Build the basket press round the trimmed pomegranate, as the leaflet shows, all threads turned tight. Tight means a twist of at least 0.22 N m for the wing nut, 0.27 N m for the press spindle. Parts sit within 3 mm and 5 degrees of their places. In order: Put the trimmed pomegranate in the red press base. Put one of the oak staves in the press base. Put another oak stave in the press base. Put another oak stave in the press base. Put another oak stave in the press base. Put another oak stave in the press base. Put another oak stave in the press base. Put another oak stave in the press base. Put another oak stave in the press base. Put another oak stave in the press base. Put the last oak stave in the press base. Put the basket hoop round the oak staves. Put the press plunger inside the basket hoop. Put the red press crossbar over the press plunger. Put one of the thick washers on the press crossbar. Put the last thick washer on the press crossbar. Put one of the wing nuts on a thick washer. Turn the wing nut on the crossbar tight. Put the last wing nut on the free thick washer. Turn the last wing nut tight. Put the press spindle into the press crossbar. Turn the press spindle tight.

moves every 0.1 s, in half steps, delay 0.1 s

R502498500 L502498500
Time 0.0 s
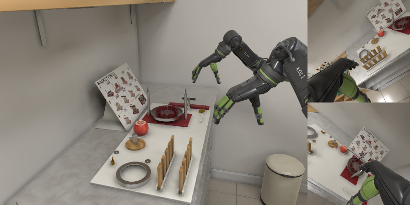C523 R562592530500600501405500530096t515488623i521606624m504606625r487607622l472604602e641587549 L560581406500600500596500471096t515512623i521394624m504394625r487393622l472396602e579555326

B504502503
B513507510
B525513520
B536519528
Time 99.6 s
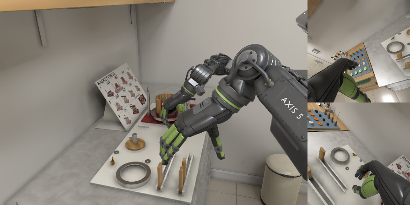C523 R517614462500600501400500504022t515528625i524565626m507566625r490540566l479539559e577573532 L520577359500600501600500491096t515512623i521394624m504394625r487393622l472396602e570560292

R519514390500524500500e405498401
R519518392500522500500e413502389
R518522396500522500500e427508388
R518528407498520498500e444500391
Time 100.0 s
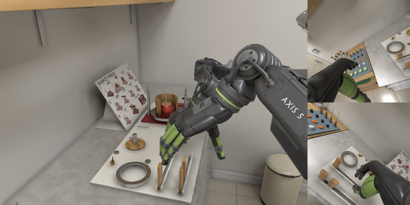C523 R520618437500600501402499521022t515528625i524565626m507566625r490540566l479539559e557573511 L520576359500600501600500491096t515512623i521394624m504394625r487393622l472396602e570560291

R513532434500516498500e464490420
R507522466498510502500e482490453
R506516491
R504504499
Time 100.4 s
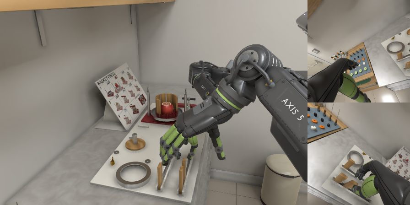C523 R522624425500600501405499531022t515528625i524565626m507566625r490540566l479539559e548572493 L520577359500600501600500491096t515512623i521394624m504394625r487393622l472396602e570561292

R500498502500500498500
hold
R502498502500500500500
R502500502
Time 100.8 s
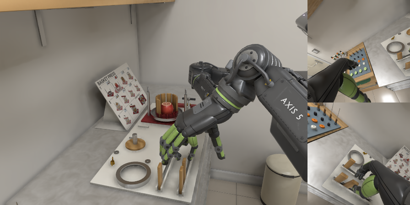C523 R522625425500600501405500531022t515528625i524565626m507566625r490540566l479539559e548572493 L520576359500600501600500491096t515512623i521394624m504394625r487393622l472396602e570561292

R503510504
R501524504t500506500i500494500m500495500
R500530502
R500528502t500506500i500494500m500495500
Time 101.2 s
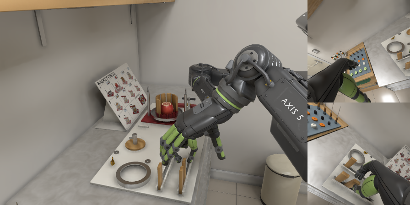C523 R522628425500600501405500531017t515531625i524562626m507563625r490540566l479539559e548574493 L520576359500600501600500491096t515512623i521394624m504394625r487393622l472396602e570561292

R502516502t500505500i500494500m500495500
Rt500505500i500494500m500495500
Rt500501500m500495500
Rt501505498i499496498m499498499
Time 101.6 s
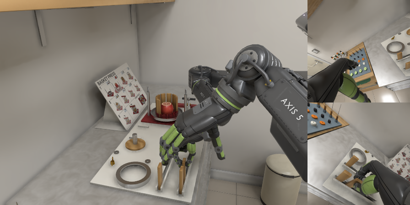C523 R522631425500600501405500531007t515535625i524556626m507558626r490540566l479539559e547576493 L520576359500600501600500491096t515512623i521394624m504394625r487393622l472396602e570561292

Rt501513496i498494498m499497498r500500498l500501499
Rt502520493i498493497m499495497r500500497l501500497
Rt502520493i498491497m500493497r500500497l501501497
Ri498490496m500491496r500500497
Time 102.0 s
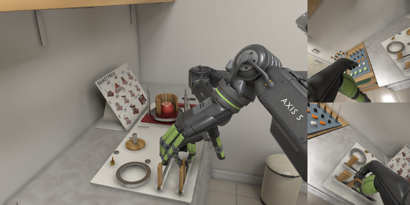C523 R522631425500600501405500531005t514537625i524556626m506557625r490540564l479539557e547576493 L520576359500600501600500491096t515512623i521394624m504394625r487393622l472396602e570561292

Rr500500497l501500498
Rr500500497l500500498
R503498504m499492496r500500497l500500498
R503498505
Rr500501497l500501498
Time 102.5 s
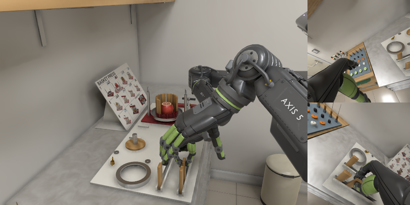C523 R522631425500600501405500531005t514536625i524556626m507557625r490540560l479540554e547576493 L520576359500600501600500491096t515512623i521394624m504394625r487393622l472396602e570561292

hold
hold
R502482502r499501499l500501499
R503464504
